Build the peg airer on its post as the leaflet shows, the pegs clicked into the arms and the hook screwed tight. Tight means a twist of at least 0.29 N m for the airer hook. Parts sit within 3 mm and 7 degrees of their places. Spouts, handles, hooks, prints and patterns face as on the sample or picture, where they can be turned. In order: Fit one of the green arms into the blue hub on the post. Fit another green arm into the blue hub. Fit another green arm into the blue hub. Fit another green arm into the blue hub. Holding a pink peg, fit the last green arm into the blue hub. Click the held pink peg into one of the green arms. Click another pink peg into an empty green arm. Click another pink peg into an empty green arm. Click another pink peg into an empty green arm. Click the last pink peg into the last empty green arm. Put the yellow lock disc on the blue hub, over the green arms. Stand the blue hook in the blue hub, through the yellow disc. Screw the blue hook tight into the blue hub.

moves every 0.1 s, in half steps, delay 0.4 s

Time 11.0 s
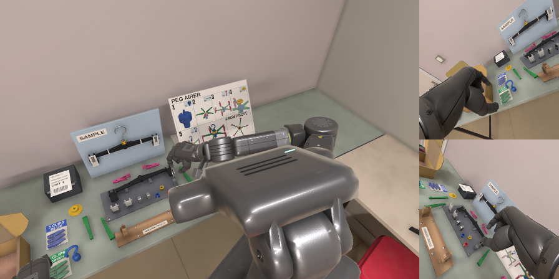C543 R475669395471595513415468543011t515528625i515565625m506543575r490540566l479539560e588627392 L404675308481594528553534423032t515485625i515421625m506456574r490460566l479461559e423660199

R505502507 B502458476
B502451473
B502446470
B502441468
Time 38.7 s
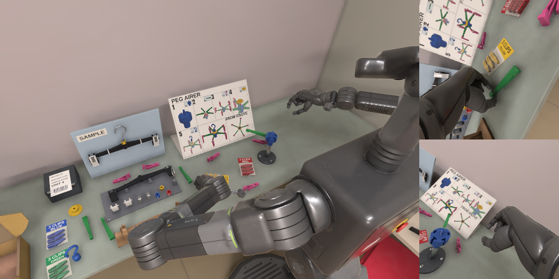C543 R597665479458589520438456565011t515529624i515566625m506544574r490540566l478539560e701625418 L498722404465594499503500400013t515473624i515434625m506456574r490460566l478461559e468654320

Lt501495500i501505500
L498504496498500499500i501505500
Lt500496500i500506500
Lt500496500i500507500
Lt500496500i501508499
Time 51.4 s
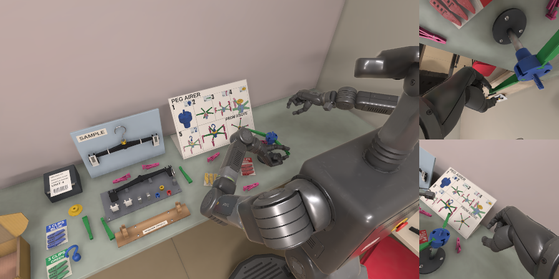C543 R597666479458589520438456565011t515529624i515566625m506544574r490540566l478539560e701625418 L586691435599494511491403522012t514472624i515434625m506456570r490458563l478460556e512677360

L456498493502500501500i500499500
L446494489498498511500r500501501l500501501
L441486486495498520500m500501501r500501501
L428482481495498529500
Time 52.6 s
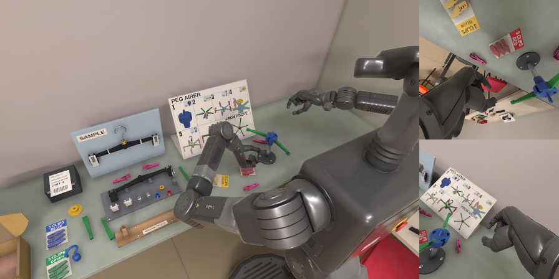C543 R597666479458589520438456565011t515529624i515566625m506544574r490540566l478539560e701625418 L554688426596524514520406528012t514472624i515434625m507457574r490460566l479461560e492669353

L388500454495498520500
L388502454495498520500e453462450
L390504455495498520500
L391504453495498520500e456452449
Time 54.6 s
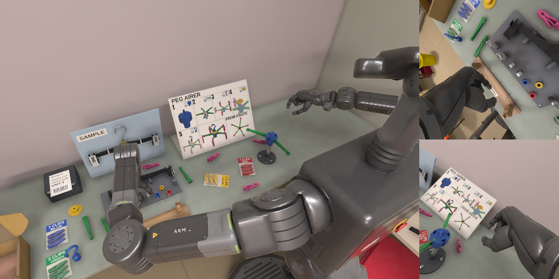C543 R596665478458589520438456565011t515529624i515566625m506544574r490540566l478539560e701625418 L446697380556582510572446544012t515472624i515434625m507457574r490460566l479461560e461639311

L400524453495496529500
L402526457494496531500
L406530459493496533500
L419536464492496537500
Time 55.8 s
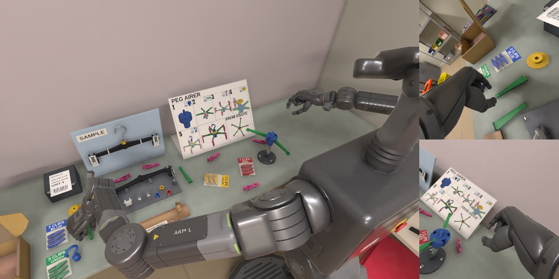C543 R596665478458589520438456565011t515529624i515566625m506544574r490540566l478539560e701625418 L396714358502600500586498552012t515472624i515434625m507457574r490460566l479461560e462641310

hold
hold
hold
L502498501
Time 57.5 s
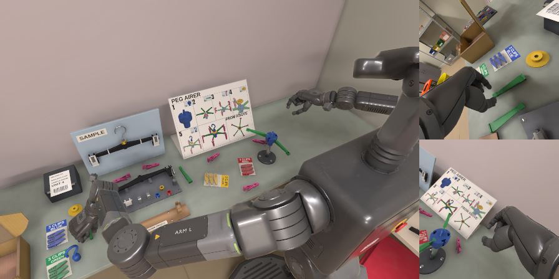C543 R596665478458589520438456565011t515529624i515566625m506544574r490540566l478539560e701625418 L396717358500600500586500552012t515472624i515434625m507457574r490460566l479461560e463643310

L500512500
hold
hold
Lt501501500
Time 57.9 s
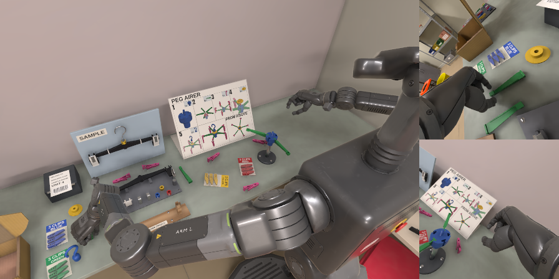C543 R596665478458589520438456565011t515529624i515566625m506544574r490540566l478539560e701625418 L396722358500600500586499552012t515472624i515434625m507457574r490460566l479461560e464645312

Lt501495500i500504500
hold
Li500504500
Lt500495500i501506500
Lt500496500
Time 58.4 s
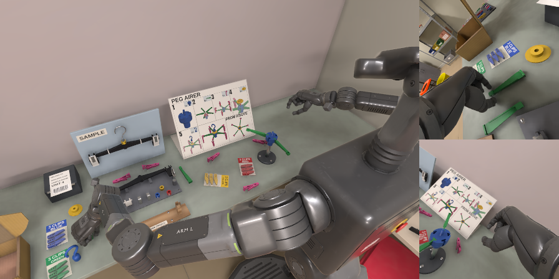C543 R596665478458589520438456565011t515529624i515566625m506544574r490540566l478539560e701625418 L396722358500600500585500552012t515472624i515434625m507457574r490460566l479461560e464646312

Lt500496500i501507500
Lt500496500i501508500
Lt500496500i501508499
Lt499496500i501510499
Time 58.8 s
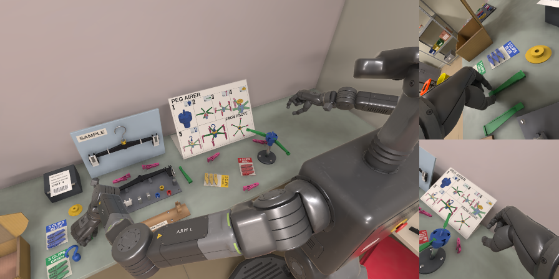C543 R596665478458589520438456565011t515529624i515566625m506544574r490540566l478539560e701625418 L396722357500600500585500552004t515466624i515436626m507457574r490460566l479461560e464646312

L503506502t500496499i501508498
Lt501490496i502514495m500500498r500500498l500500498
Lt502484493i503518492m500500497r500500497
Lt502482493i503518492m500500497l501500497
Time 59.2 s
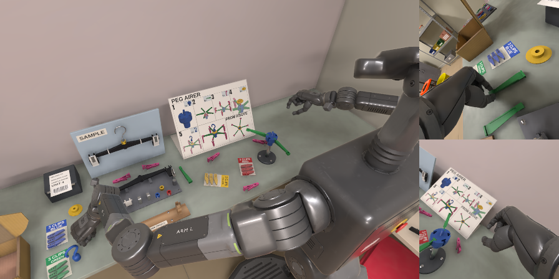C543 R596665478458589520438456565011t515529624i515566625m506544574r490540566l478539560e701625418 L396722357500600500585500552000t515463625i516440627m507457574r490460566l479461560e464646312

Lt502482494i503519493m500500497r500500497
L503504502t502483494m500500497r500500497l501500498
L503502502m500500497l500500498
L503500502m500500497r500500497l500500498
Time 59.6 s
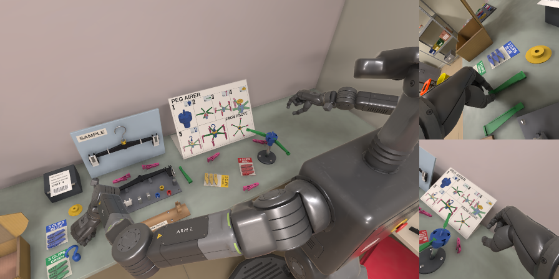C543 R596665478458589520438456565011t515529624i515566625m506544574r490540566l478539560e701625418 L396722357500600500585500552000t515462624i516443626m507457572r490460564l479460558e464646312

L502494501
L502484501m500500497r500499497l500499498
L501474498
L503470499e492480491
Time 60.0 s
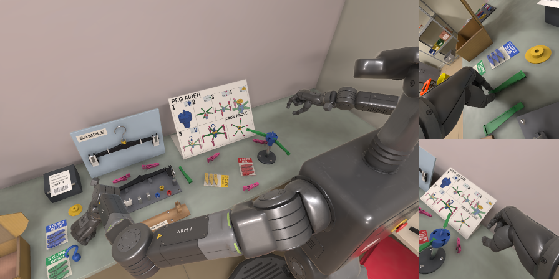C543 R596665478458589520438456565011t515529624i515566625m506544574r490540566l478539560e701625418 L396722358500600500585500552000t515461624i516442627m507457568r490460561l479460555e464646312

L501470498m500499498r500499498l500499498
L500476500
L500486500
L500492500m500499499r499499499
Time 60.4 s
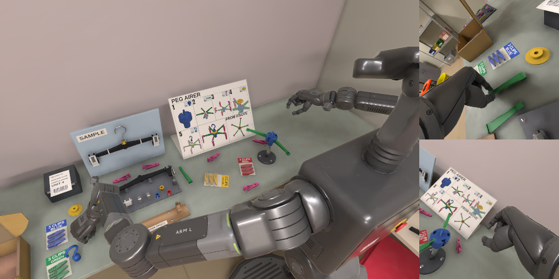C543 R596665478458589520438456565011t515529624i515566625m506544574r490540566l478539560e701625418 L396719358500600500586500552000t515462624i516443627m507457565r490459558l479459553e463645311

hold
hold
hold
R490490490505496499500t500499500 L503484502500506496500
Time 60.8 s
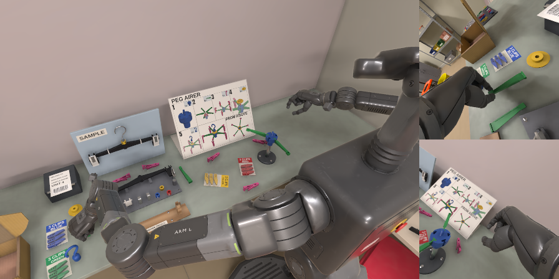C543 R596665478458589520438456565011t515529624i515566625m506544574r490540566l478539560e701625418 L396716358500600500586500552000t515462624i516443627m507456564r490459556l478459551e462642310

R475482476511492497500t500504499i500495499m500500499r500500499l500500499 L509468505503514488500
R449484457514490496500t500501500i500499500m499500500r500499500l501500500 L525450512505520480500
R430492441514490496500t500505499i500496499m500500499r500500499l500500499 L545442522505524475500
R419502432513490498500t501509498i501491498m500500497r500500497l500501498 L565438531506524473500
R417508431511490497500t500500501i500499500m500500501r500501500l500500501 L577442538505524475500
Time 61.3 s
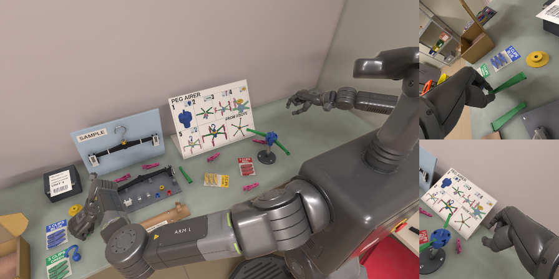C543 R595664477459588521436455563011t515529624i515565625m506544574r490540566l478539560e701625418 L397714358502600500587498550000t515462624i516443627m507455563r490458556l478458551e462642309

R417514431509492496500t500496501i500504501r500500501l500500501 L589448542505522475500
R417516431509492496500m500500502 L593454547504522477500
R418518434508494498500i499503501 L596460546505520480500
R418520434510494499500e418570522 L601464549505520480500
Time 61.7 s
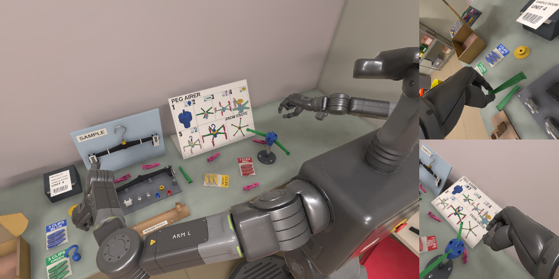C543 R582664466459587527432451554000t516536623i516558624m506544572r490540564l478539558e696632422 L406703363518598503592482536000t515462624i516443627m507455563r490458556l478458551e461636304

R418522434510494499500 L604470549505518480500
R418524434509492496500 L603474550505518480500
R419526437509492496500 L603478550504516481500e499506522
R418528438511492497500 L603480550504516481500
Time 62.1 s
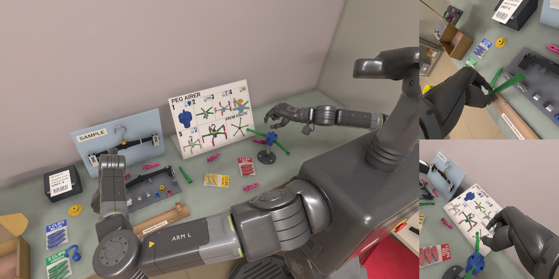C543 R565667453459586530428450548009t515530624i515564626m506544574r490540566l478539559e683646427 L425695372532595502592468521000t515462624i516443627m507455563r490458556l478458551e461633302

R417532440511490497500 L606484552504516481500
R421536445512490495500e412544488 L605486550504518481500
R434536459514490496500e432530490 L608490553504518481500
R451532476513490498500 L604492551504518481500
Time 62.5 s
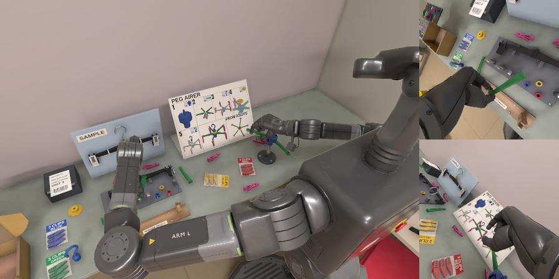C543 R549672440460585534425448541009t515530624i515564626m506543574r490540566l478539559e666659430 L445690382544590501589456509000t515462624i516443627m507455563r490458556l478458551e460634305

R476520490508494498500 L607496551504516481500
L607496551504516481500
L607502551504518481500
R503498499 L606504552505520480500
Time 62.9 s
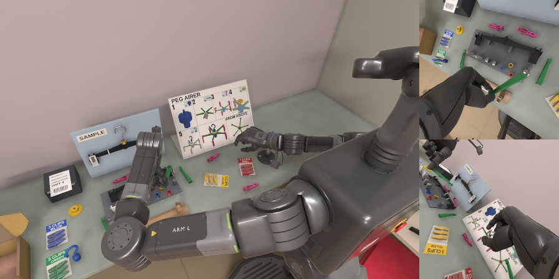C543 R536678431460583538421447532009t515530624i515564626m506543574r490540566l478539559e649668427 L463688391553585498585447499000t515462624i516443627m507455563r490458556l478458551e461637312

L604508551505520480500e521528559
L603510550506520478500e524526558
L599514548506522478500t503483494r500499500
L594516545505522475500
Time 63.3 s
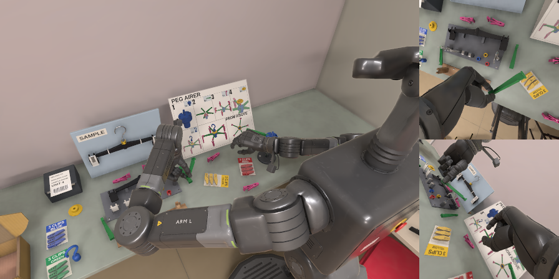C543 R532681430460582540420447528009t515530624i515564626m506543574r490540566l478539559e646670427 L486688402564577492575436487000t515462624i516443627m507455563r490458556l478458551e463644323

L585518540506524473500
L570516534506526473500
L547510523507524476500
L523504511504518481500
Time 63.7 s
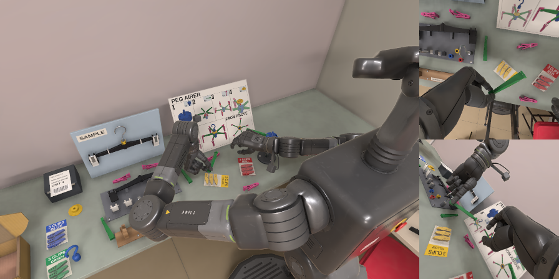C543 R532681430459582540420447528009t515530624i515564626m506543574r490540566l478539559e646670427 L506690412573567485562426474000t516462624i516443627m507455563r490458556l478458551e468649335

L508502502504510489500
L503500499
L501498498501500498500
hold
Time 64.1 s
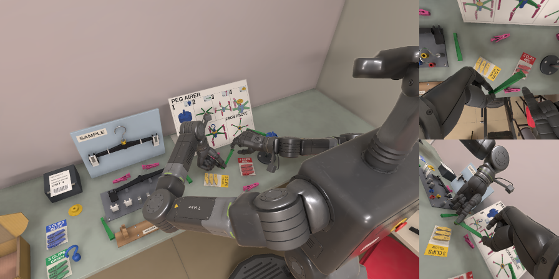C543 R532681430459582539420447529009t515530624i515564626m506543574r490540566l478539559e646670427 L518693418580554475544418463000t516462625i516443627m507455563r490457556l478458551e474655343

hold
hold
hold
hold
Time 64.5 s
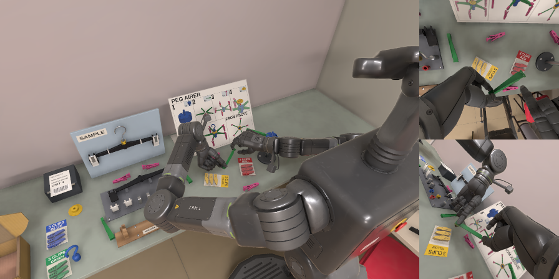C543 R532681430459582539420447528009t515530624i515564626m506543574r490540566l478539559e646670427 L518693418581552473539417460000t516462625i516443627m507455563r490457556l478458551e475656344

R504498500 L502498497
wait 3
R500506500502500504500
R498516503504502505500
R497522505506502506500
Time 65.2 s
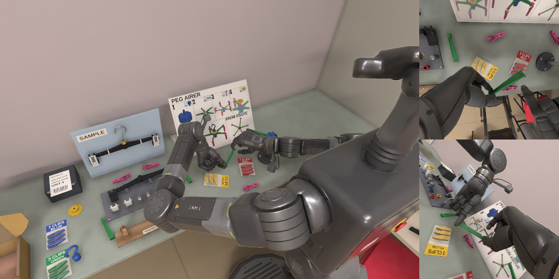C543 R532681430460582540420447529009t515530624i515564626m506543574r490540566l478539559e646670427 L518693418581552473539417461000t516462625i516443627m507455563r490457556l478458551e475656344

R494522506504502505500
R493520508502500504500
R492520509
R492518509
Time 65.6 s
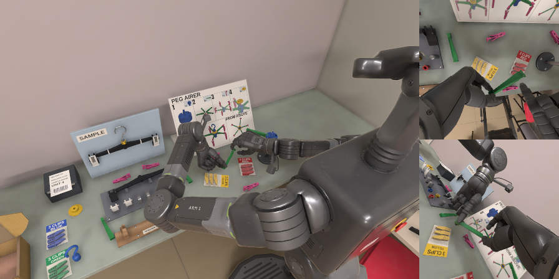C543 R532682431458581541421445528009t515530624i515564626m506543574r490540566l478539559e647671425 L518693418581552473539417461000t516462625i516443627m507455563r490457556l478458551e475656344

R493516508 L503498499
R495508504
R499504502
hold
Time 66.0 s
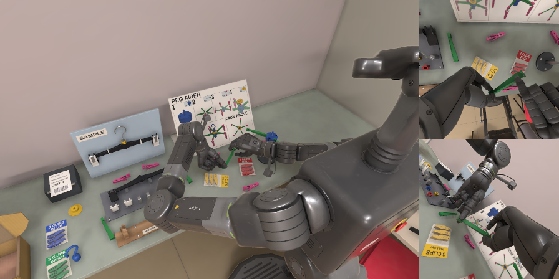C543 R530687433456580542423443527009t515530624i515564626m506543574r490540566l478539559e647673423 L518693418581552473539417461000t516462625i516443627m507455563r490457556l478458551e475656344

hold
hold
Rt500504501i501494500
hold
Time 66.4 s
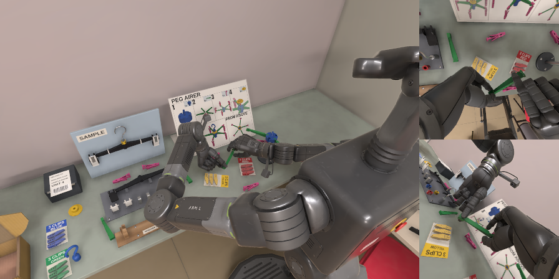C543 R529689434457580542423443527009t515530624i515564626m506543574r490540566l478539559e646674422 L518693418581552473540417461000t516462625i516443627m507455563r490457556l478458551e475656344

Rt500505500i501494500
Rt500506500i501494500
Rt500506500i501494500
Rt500505500i501494500
Rt500506498i501493498
Rt502517493i503482492m500500498r500500498l501500498
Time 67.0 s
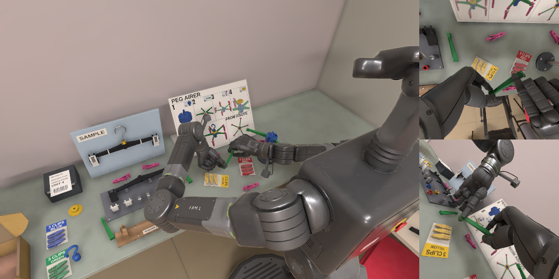C543 R529689434457580542423443527003t515534625i516558626m506543574r490540566l478539559e646674422 L518693418581552473539417461000t516462625i516443627m507455563r490457556l478458551e475656344

Rt503529487i505473486m500500497r500500497
Rt504532484i505471483m500500497l501501497
Rt503531485m500500497r500500497
Rm500500497r500500497l501500498
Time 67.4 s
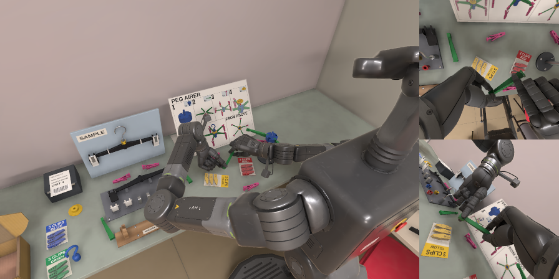C543 R529689434457580542423443527000t515536625i517554626m506543574r490540566l478539559e647674422 L518693418581552473539417461000t516462625i516443627m507455563r490457556l478458551e475656344

Rt504529486i506471484m500500497l500500498
Rm500500497r500500497l500500498
hold
Rm500500497r500501497l500501498
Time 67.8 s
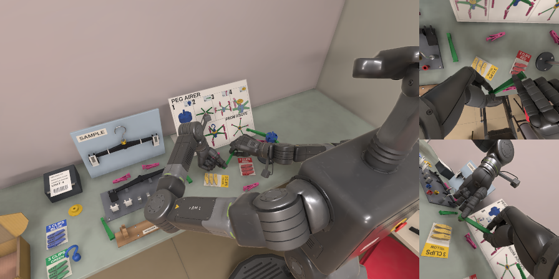C543 R529689434456579542423443528000t515539624i517552625m506544571r490540563l479540557e646674422 L518693418581552473539417460000t516462625i516443627m507455563r490457556l478458551e475656344

hold
Rm500500497l500501498
Rm500501498r499501498l500501498
Lt501486495i502514495
Lt501495499i501505499
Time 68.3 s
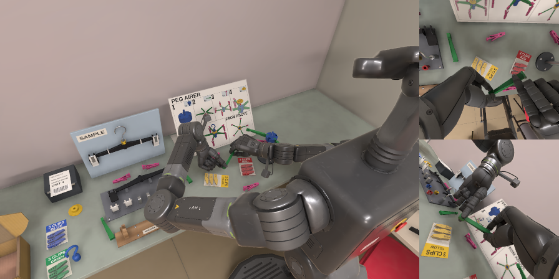C543 R529689434456579542423443528000t515539624i517552625m506544566r490540559l479540554e646674422 L518693418581551473539417460000t516462625i516443627m507455563r490457556l478458551e475656344

Rm500501499r500502499 Lt500501500i500499500
Lt500501500i500499500
Lt500502500i500499500
Lt500502500i499498500
Lt500505500i499494499m500500502r500501501l500501501
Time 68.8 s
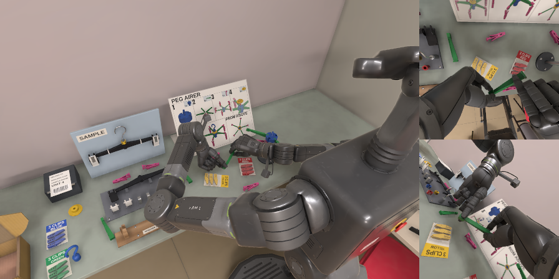C543 R529689434456579542423443528000t515539624i517552625m506545563r490542556l478542551e646674422 L518693418581552473539417460000t516463625i516442627m507455563r490457556l478458551e475656344

Lt500508499i499492498m500499504r500502504l500501504
Lt500506500i500495499m500501505l500501503
Rt507529486 Lt500503500m499502507r500501507l501502503
Ll501502503
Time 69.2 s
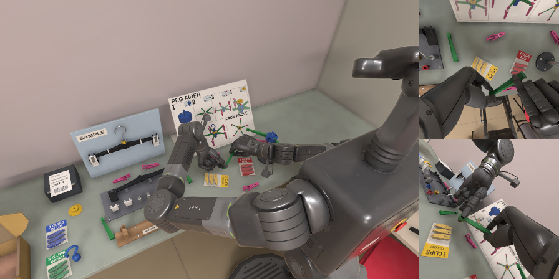C543 R529689434457580542423443528000t515539624i517552625m506546563r490543555l478542551e646674422 L518693418581552473539417461003t515465625i515440627m507455563r490457556l478458551e475656344

Li500501500m500501504r500500504l501501503
L501496498m500500502r500500502
L495492501m500500502r500500502l501500502
L486488504m500500502
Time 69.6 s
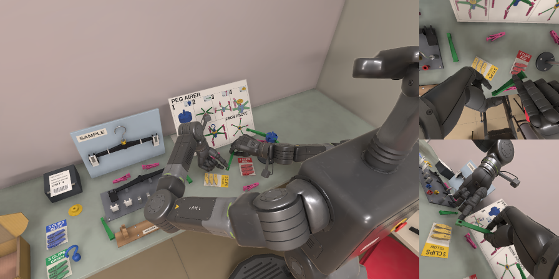C543 R529689434457580542423443527000t513540624i517552625m506546563r490543555l478542551e647674422 L518693418581552473539417461012t515472625i515434626m507456569r490459561l478460555e475656344

L476482509
L472480509
L478482506l500499501
L490490501
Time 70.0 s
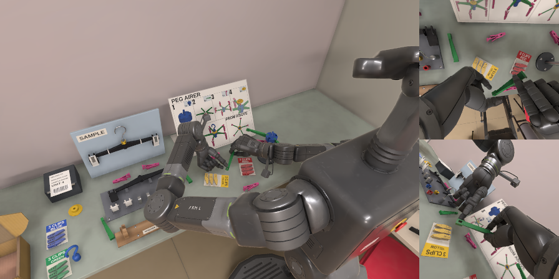C543 R529689434457580542423443527000t514540624i517552625m506546563r490543555l478542551e647674422 L518692419581552473539417461011t515472625i515434626m506457573r490460566l479461558e475655344

Rt508529486i506472485
hold
hold
B500501495
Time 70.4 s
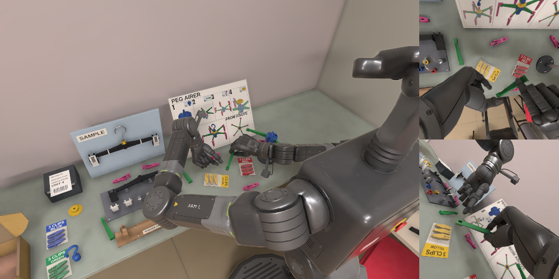C543 R529689434457580542423443527000t514540624i517552625m506546563r490543555l478542551e647674422 L513689420581552473539417461011t515472625i515434626m506457574r490460566l479461559e474653345

B502502481
B503505463
B505507448
B505508440
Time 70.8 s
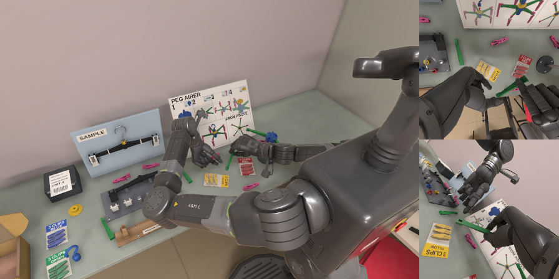C543 R529689434457579542423443527000t514540624i517552625m506546563r490543555l478542551e647674422 L513689420581552473539417461011t515472625i515434626m506457574r490460566l479461560e474653345

B505507441
B504506451
B503504469
hold
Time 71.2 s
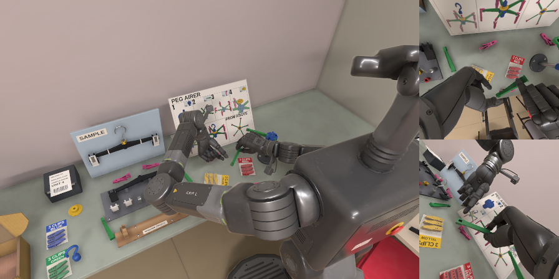C543 R538689440462579547426443536000t514540624i517552625m506546563r490543555l478542551e652674417 L520689429578552464535417456011t515472625i515434626m506457574r490460566l479461560e473653356

Rt509530486
hold
hold
hold
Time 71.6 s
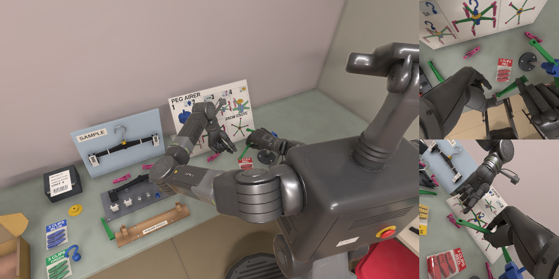C543 R548689447468580551431443545000t514540624i517552625m506546563r490543555l478542551e659674408 L529689437573551454529417452011t515472625i515434626m506457574r490460566l479461560e473653373

R503494499492500498500
R508490502482502494500
R521484508472504493500
R535484511466506492500
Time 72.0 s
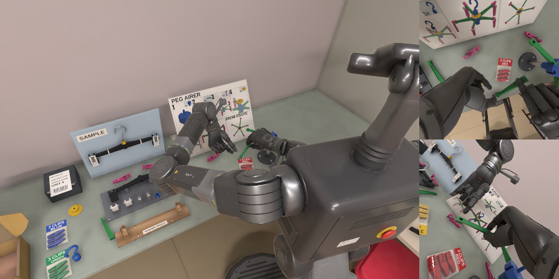C543 R548689446468579551431443545000t515540624i517552625m506546563r490543555l478542551e659674408 L529689437573552455529417452011t515472625i515434626m506457574r490460566l479461560e473653373

R548482516463508492500
R556484519461508491500
R560482523462510494500
R561484526461512496500e536450521
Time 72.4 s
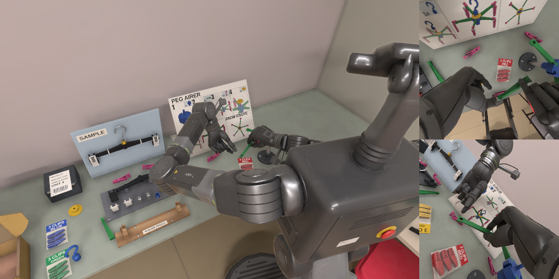C543 R549688447471585543430450551000t515540624i516552625m506546563r490543555l478542551e660671411 L529689437573552455529417452011t515472625i515434626m506457574r490460566l479461560e473653373

R554486527463514497500
R543488525463516497500
R526492515468514500500
R514496508477512500500
